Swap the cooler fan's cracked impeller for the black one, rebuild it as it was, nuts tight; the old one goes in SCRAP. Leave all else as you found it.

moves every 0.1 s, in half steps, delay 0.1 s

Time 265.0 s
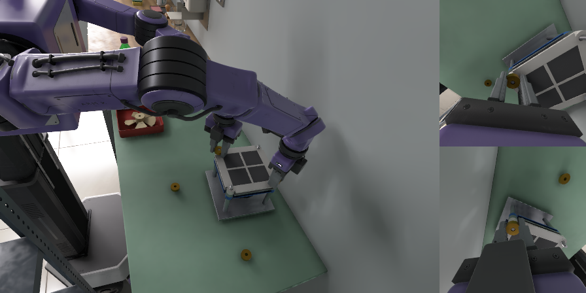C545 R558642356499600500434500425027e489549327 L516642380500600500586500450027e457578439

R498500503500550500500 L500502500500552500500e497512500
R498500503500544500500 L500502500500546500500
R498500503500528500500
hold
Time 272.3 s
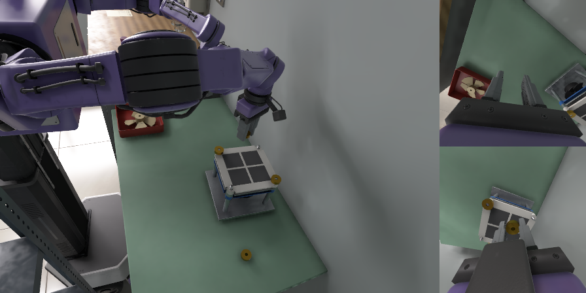C545 R533625383499600500571501571028e487545322 L501631444500600500566500425040e440576502

R563514519500480497500
R537512510500488497500
R518508506
hold
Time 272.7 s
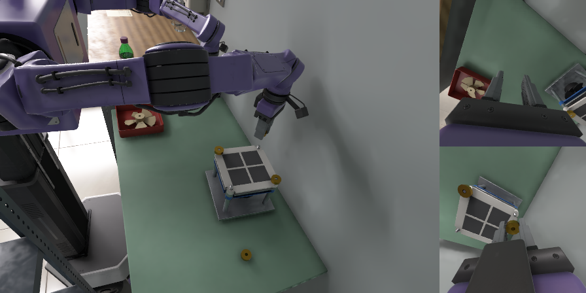C545 R547626388499600500559501581028e490551331 L501631444500600500566500425040e440576502

hold
hold
R500516500
R500532500
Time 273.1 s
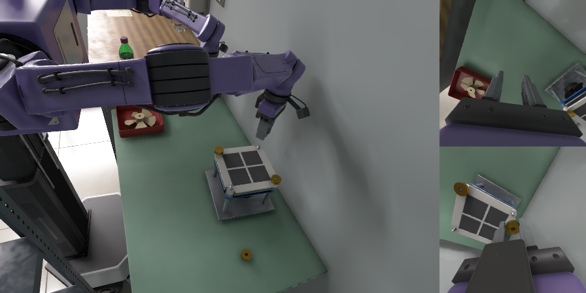C545 R548627389499600500558500582028e490552332 L501631444500600500566500425040e440576502

R501548498
R501552498500500497500
R500550500
R500544500
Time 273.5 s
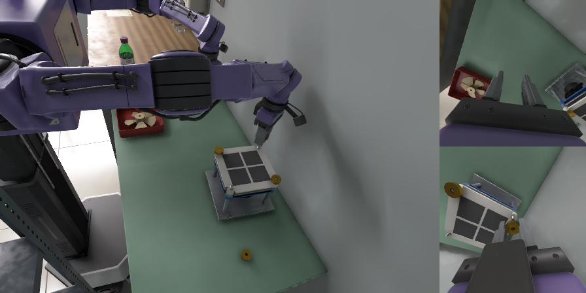C545 R549633388499600500558501582028e491555333 L501631444500600500566500425040e440576502

R500536500
R500528500
R500518500
hold
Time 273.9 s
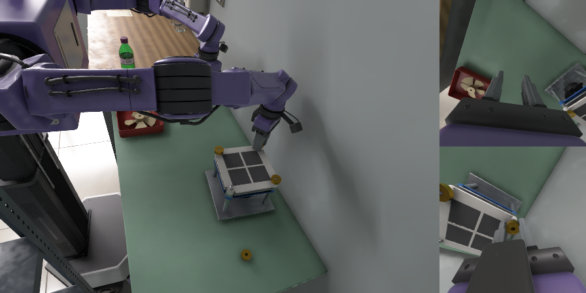C545 R549640389500600500558500582028e491557334 L501631444500600500566500425040e440576502

hold
hold
R500500500500544500500e499498502
R500500500500586500500
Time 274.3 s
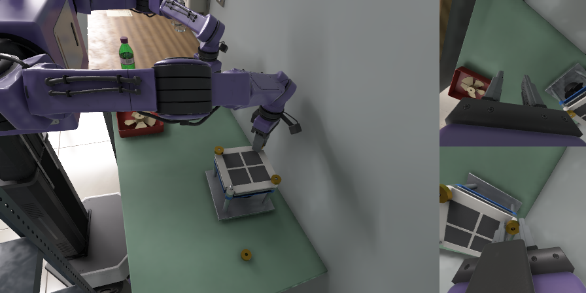C545 R549641389500600500558500581028e491558334 L501631444500600500566500425040e440576502

R498500499500622500500
R498500499500634500500
R498500499500638500500e497480518
R498500499500640500500
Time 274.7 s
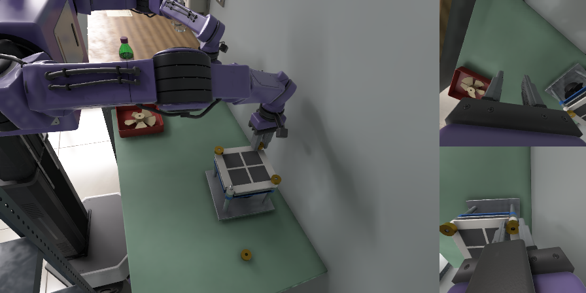C545 R549641389500600500596500530027e491555336 L501631444500600500566500425040e440576502

R498500499501638498500
R498500499501638498500
R498500499501638498500
R498500499500640500500
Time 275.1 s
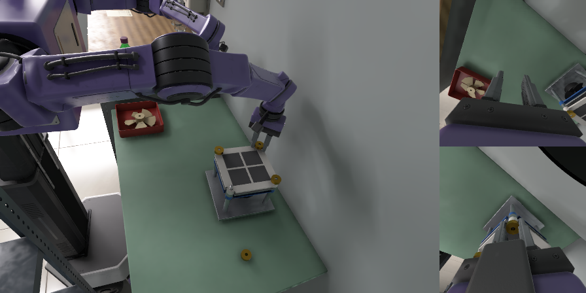C545 R549641389500600500593500462027e490552339 L501631444500600500566500425040e440576502

R498500499500640500500e493482527
R499500502500638500500
R499500502500638500500
R499500502500638500500
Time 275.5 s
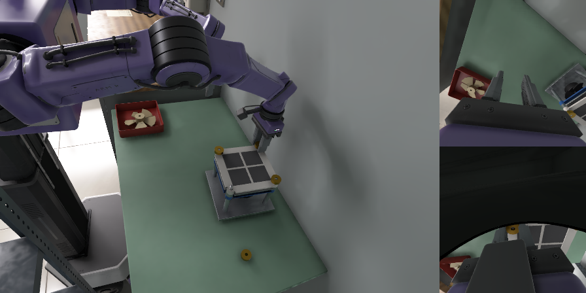C545 R549641389499600500530500404027e489548344 L501631444500600500566500425040e440576502

R499500502500640500500e491486528
R500500500500640500500
R500500500500638500500
R500500500500638500500
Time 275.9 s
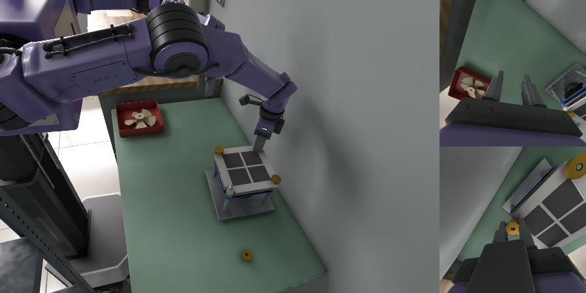C545 R549641389499600500462500408027e487546349 L501631444500600500566500425040e440576502

R500500500500638500500
R500500500500632500500
R500500500498596499500
R500500500498552499513
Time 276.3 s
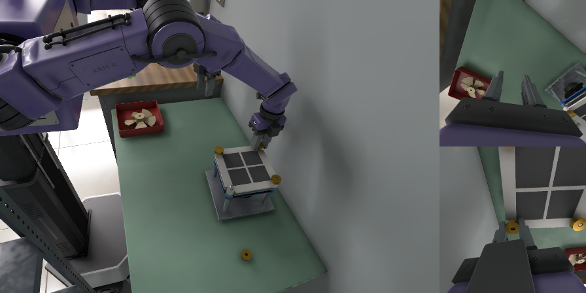C545 R549641389499600500405499469027e485544354 L501631444500600500566500425040e440576502

hold
R500500500500504500500
hold
R500500500500494500500
R500500500500456500500e506504482
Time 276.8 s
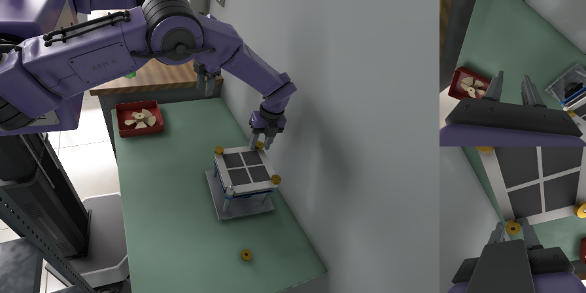C545 R549641389499600500401499483040e484544356 L501631444500600500566500425040e440576502

R500500500500414500500
R500500500500380500500
R500500500500366500500
R500500500500362500500
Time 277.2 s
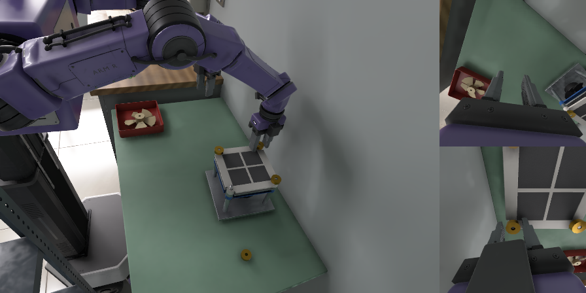C545 R549641389499600500414499448040e485545353 L501631444500600500566500425040e440576502

R500500500500362500500
R498500499500362500500e512514464
R498500499500362500500
R500500500500362500500
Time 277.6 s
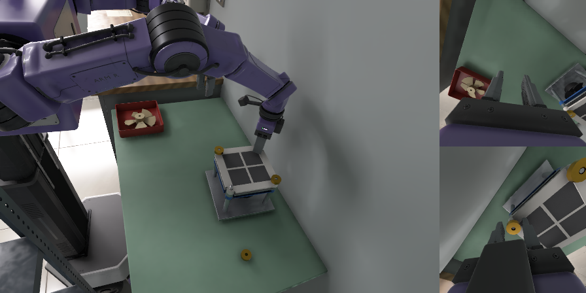C545 R549641389500600500476500403040e487546348 L501631444500600500566500425040e440576502

R501498498500362500500
R500500500500362500500
R500500500500362500500e510522473
R499500502500362500500
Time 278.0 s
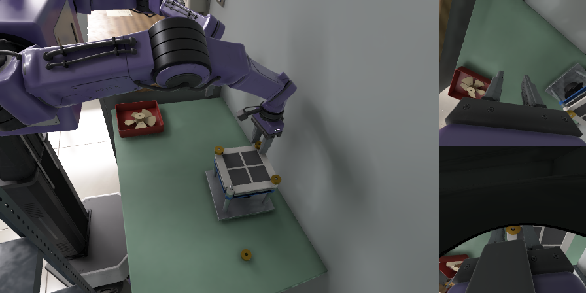C545 R549641389500600500551500414040e489549343 L501631444500600500566500425040e440576502

R500500500500362500500
R500500500500362500500e506524472
R500500500498362499500
R500500500498362499500
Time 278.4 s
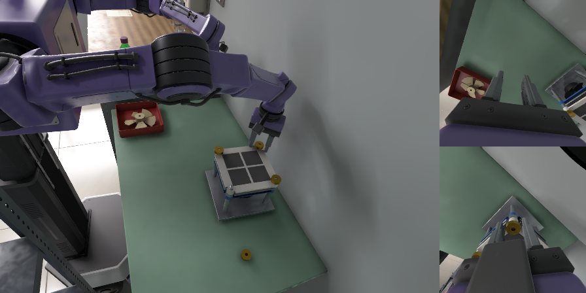C545 R548641389500600500597500475040e490553339 L501631444500600500566500425040e440576502

R500500500498362499500
R500500500500362500500e505526479
R500500500500368500500
R500500500500404500500
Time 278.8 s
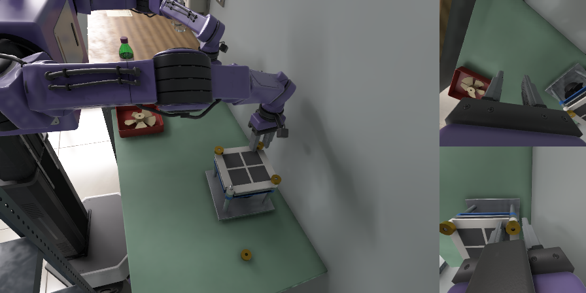C545 R549641389501600500586500551040e491556336 L501631444500600500566500425040e440576502

hold
R500500500500480500500
R500500500500496500460
hold
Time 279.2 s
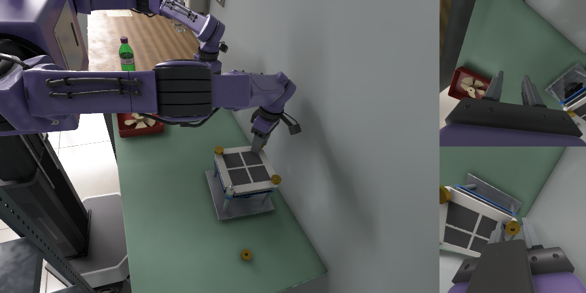C545 R549641389501600500558500582040e491558334 L501631444500600500566500425040e440576502

hold
hold
hold
hold
R500498500500544500500
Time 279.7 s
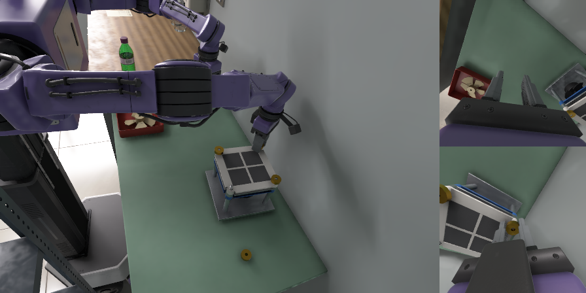C545 R549641389500600500558500582027e491559334 L501631444500600500566500425040e440576502

R500498500500588500500
R500500500500622500500e498484513
R500500500500634500500
R500500500500636500500
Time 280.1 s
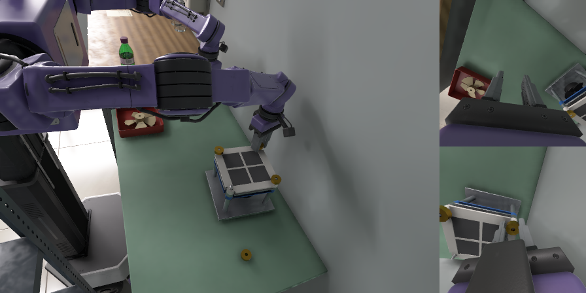C545 R549642389500600500583500555027e491556335 L501631444500600500566500425040e440576502

R500500500500638500500
R500500500500638500500
R500500500500640500500e492478521
R500498500500640500500
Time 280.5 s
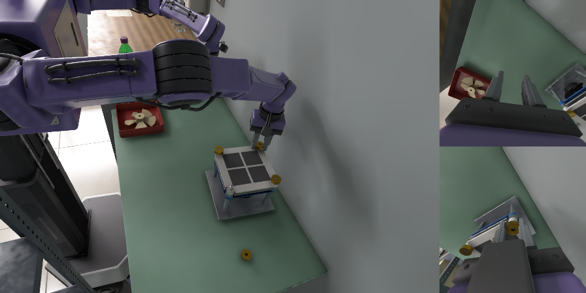C545 R549642389500600499598500481027e490553339 L501631444500600500566500425040e440576502

R498498499500640500500
R498498499501638498500
R498498499501638498500e493480522
R498498499500638500500
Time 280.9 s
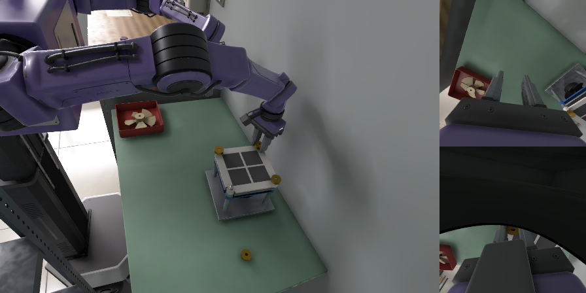C545 R549642389500600500556500417027e489550343 L501631444500600500566500425040e440576502

R497498500500638500500
R499498502500638500500
R499498502500638500500
R499498502500640500500
